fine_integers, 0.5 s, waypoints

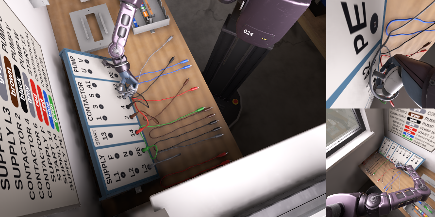R 478 -380 70, 91 30 -29, -41 56 -72, 10, tips 14 23 90, 14 56 91, 5 37 62, -8 34 55, -18 33 50. Base. Camera 760 -109 958, -32 -11 -94, -43 90 4
47812,-37980,7037,-10399,15637,-3676,1042,1437,2317,9032,1443,5567,9133,471,3671,6224,-848,3386,5530,-1819,3265,4996,0,0,0

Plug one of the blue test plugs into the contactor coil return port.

36988,-38348,13950,-10401,15632,-3675,1054,1429,2249,9086,1444,5598,9129,461,3681,6258,-854,3390,5525,-1800,3268,5010,10,-14,-1
